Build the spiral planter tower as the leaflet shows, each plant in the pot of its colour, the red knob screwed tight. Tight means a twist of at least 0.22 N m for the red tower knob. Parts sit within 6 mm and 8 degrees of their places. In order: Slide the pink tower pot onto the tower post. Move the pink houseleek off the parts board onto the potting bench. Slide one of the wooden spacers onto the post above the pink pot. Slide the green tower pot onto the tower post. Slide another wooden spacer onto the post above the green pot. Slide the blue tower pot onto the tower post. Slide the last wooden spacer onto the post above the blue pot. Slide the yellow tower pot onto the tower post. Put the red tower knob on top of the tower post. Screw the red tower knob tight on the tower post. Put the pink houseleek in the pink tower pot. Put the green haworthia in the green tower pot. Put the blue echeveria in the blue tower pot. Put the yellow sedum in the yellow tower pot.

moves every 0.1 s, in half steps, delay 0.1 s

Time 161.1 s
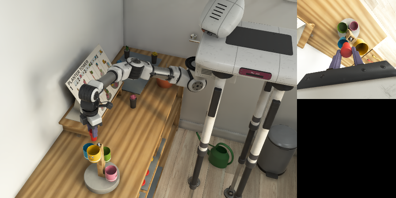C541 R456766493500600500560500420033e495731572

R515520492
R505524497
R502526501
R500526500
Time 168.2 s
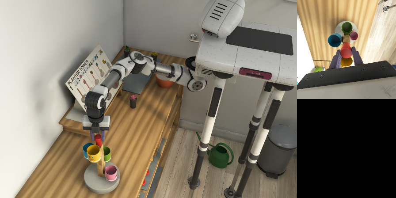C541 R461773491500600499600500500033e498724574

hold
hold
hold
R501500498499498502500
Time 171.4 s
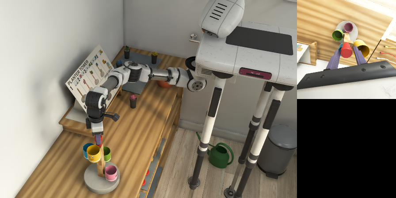C541 R461773492500600500530500405044e493737574

R500500500500406500500
R500500500500428500500
R500500500500458500500
hold
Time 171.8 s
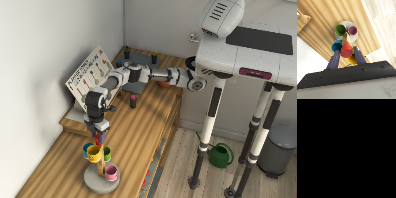C541 R461773491500600499580500439044e493738574

hold
hold
R500500500502500501460
R500500500502500501460
R500500500500500500460
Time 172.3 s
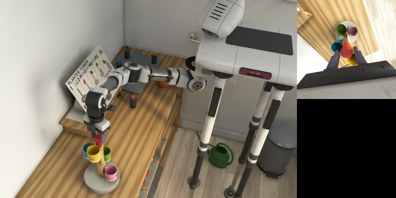C541 R461773492500600500581500442043e493738573

R500500500500500500465
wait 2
R500502500
R500504500
R500506500500510500500
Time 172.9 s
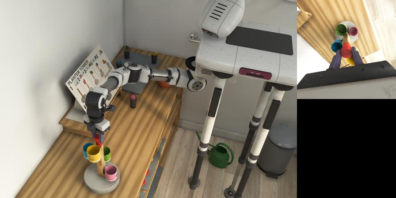C541 R461773492500600500581500442033e493738573

R500506500500524500500
R500506500500552500500
R500506500498584499500
R500506500498604499500
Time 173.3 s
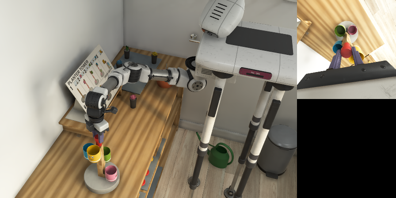C541 R461773492500600500563500423033e493738573

R500506500500612500500
R501506498500612500500e500504500
R501506498498612499500
R501506498498614499500
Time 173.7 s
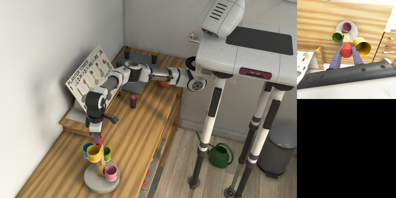C541 R461773492500600500490500401033e493737573

R501506498499614502500
R501506498499614502500
R501506498498612501500
R501506498498612499500
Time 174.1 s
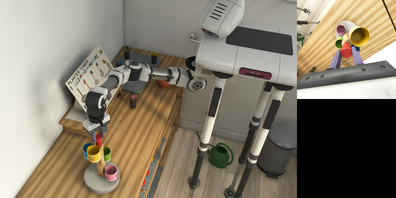C541 R461773492500600501421500439033e493736574

R501506498498614499500
R499506498499614502500
R499506498499614502500
R499506498499614502500
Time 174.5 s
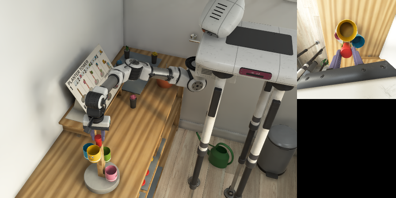C541 R461773492500600500401500515033e494734574

R499506498499612502500
R499506498499612502500
R499506498499614502500
R498506499499614502500
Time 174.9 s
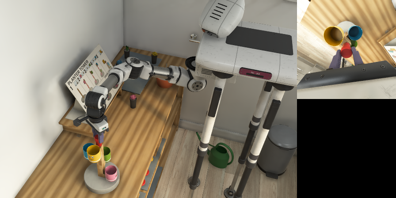C541 R461773492501600500442500582033e494732574

R498506499499614502500
R498506499499614502500
R498506499499614502500
R498504499500612500500
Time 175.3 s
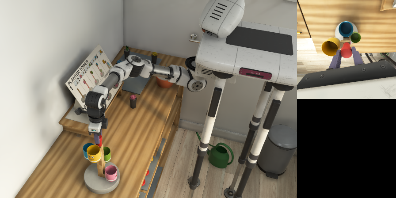C541 R461773492500600500520500598033e495730574

R498504499500612500500
R498504499500614500500
R498504499500614500500
R498504499500604500500
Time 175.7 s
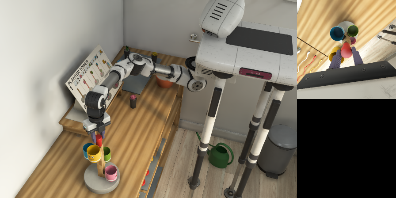C541 R461773491500600500584500554033e496727574

R498504499500586500500
R498504499500558500500
R499504502500528500500
hold
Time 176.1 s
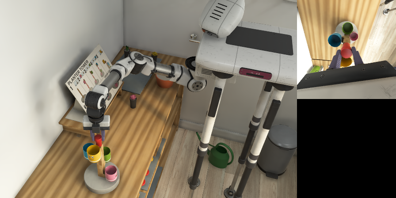C541 R461773491500600500600500503033e498724574

hold
R500504500500500500510
hold
hold
hold
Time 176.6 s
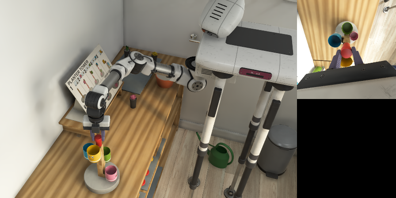C541 R461773491500600500600500501039e498724574

R500500500500496500500
R500498500500484500500
R500498500500464500500
R500498500500432500500
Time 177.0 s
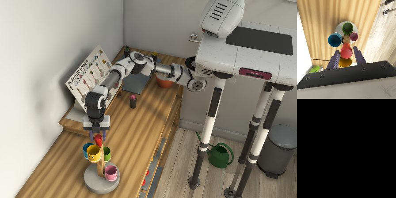C541 R461773491500600500600500509043e498724574

R500498500500404500500
R500500500500392500500
R500500500500388500500
R500500500500388500500
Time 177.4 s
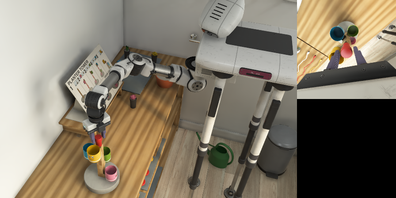C541 R461773491500600500572500570043e497727574

R500500500500388500500
R500502500500388500500
R500500500500388500500
R498500499499388502500
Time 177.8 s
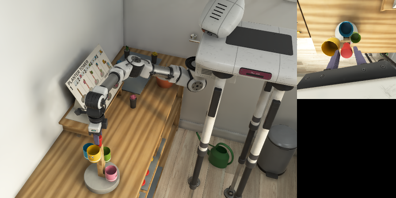C541 R461773491500600500498500600043e495730574

R500500500500388500500
R500500500500388500500
R500500500500388500500
R500502500500388500500
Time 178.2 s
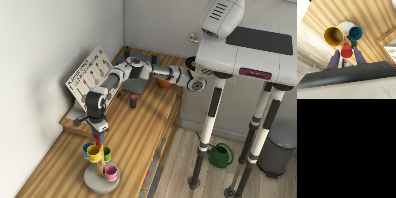C541 R461773491500600500426500568043e494732574

R500500500500388500500
R500500500500388500500
R500500500500388500500
R500500500502388501500
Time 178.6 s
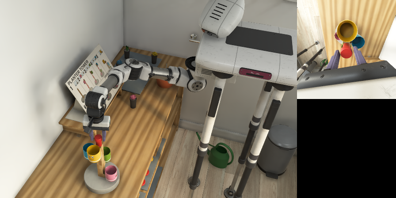C541 R461773492500600500400500494043e494734574

R500500500500388500500
R500500500500390500500
R500500500500390500500
R500500500500388500500
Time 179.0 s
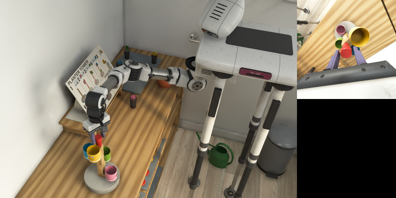C541 R461773492500600500435500424043e493736574

R500500500500388500500
R500500500502388501500
R500500500502388501500
R501500498500388500500
